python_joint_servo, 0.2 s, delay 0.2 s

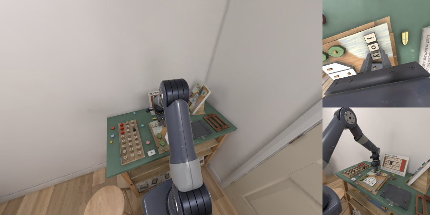R joints 7 48 77 0 55 -97, 562 -65 46, -1 -1 -100, 100 -1 -1, 27. Torso joints 517. Base. Camera 21 124 702, 71 -26 -65, -35 -94 0
arm.servo_j([0.128, 0.837, 1.351, -0.007, 0.960, -1.688])
arm.gripper.move(0.027)
torso.move(0.517)
base.move(0.000, 0.000, 0.000)

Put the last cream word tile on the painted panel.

arm.servo_j([0.127, 0.846, 1.352, -0.008, 0.950, -1.695])
arm.gripper.move(0.000)
